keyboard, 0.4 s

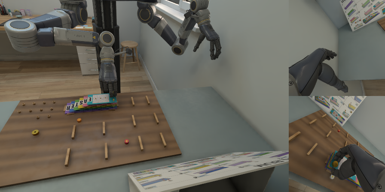R -119 440 578, -1 100 0, 21 0 -98, 26, tips 15 27 124, 23 68 125, 7 67 126, -10 40 66, -21 39 59. L 332 279 746, 2 100 -3, -56 4 83, 96, tips 15 12 123, 21 -106 124, 4 -106 125, -13 -107 122, -28 -104 102. Base. Camera 1311, 5 62 79, 100 -8 0

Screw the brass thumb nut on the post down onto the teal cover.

R> a2 q41
